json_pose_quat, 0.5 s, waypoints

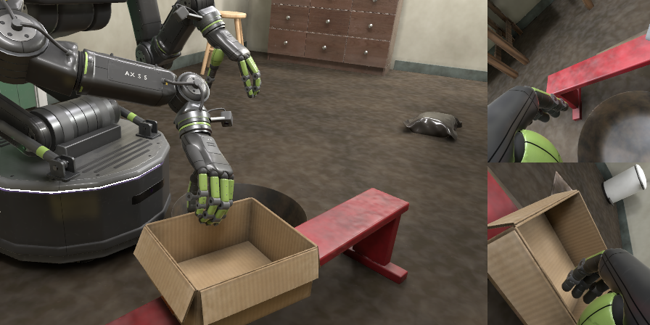R 527 -222 298, -9 -33 -94, 94 -34 3, 45, tips 15 17 124, 21 77 126, 4 76 125, -13 76 122, -28 78 110. L 412 108 443, 0 0 -100, -100 0 0, 96, tips 15 12 123, 21 -106 124, 4 -106 125, -13 -107 122, -28 -104 102. Camera 849 -821 690, -35 85 -39, 91 41 6
{"right": {"position": [0.527, -0.222, 0.298], "rotation": [0.112, 0.808, 0.563, -0.131], "gripper": 0.045, "thumb": [0.015, 0.017, 0.124], "index": [0.021, 0.077, 0.126], "middle": [0.004, 0.076, 0.125], "ring": [-0.013, 0.076, 0.122], "little": [-0.028, 0.078, 0.110]}, "left": {"position": [0.412, 0.108, 0.443], "rotation": [0.001, -0.707, 0.707, 0.001], "gripper": 0.096, "thumb": [0.015, 0.012, 0.123], "index": [0.021, -0.106, 0.124], "middle": [0.004, -0.106, 0.125], "ring": [-0.013, -0.107, 0.122], "little": [-0.028, -0.104, 0.102]}}

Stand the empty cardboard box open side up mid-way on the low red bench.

{"right": {"position": [0.527, -0.222, 0.384], "rotation": [0.113, 0.808, 0.562, -0.131], "gripper": 0.044, "index": [0.021, 0.076, 0.126], "middle": [0.005, 0.076, 0.126], "ring": [-0.012, 0.076, 0.122]}, "left": {"position": [0.411, 0.108, 0.443]}}
